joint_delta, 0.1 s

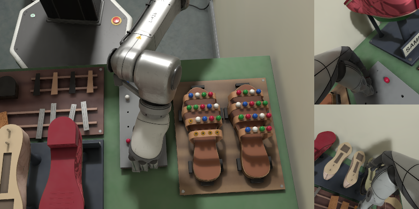R joints 87 30 -58 91 -125 95 -108, 630 56 301, 0 0 -100, 100 0 0, 104, tips 9 -10 133, 25 112 135, 7 113 135, -11 113 131. L joints 17 41 -13 97 35 -62 13, 668 421 12, 7 -1 -100, -99 12 -7, 0, tips 18 -40 122, 19 -61 124, 7 -47 78, -11 -44 70. Torso joints 746. Base. Camera 862 483 839, -37 -5 -93, -9 100 -2

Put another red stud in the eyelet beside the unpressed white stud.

L501502501503501497501500t500495498i500503499m500500498r500500497 B500500500
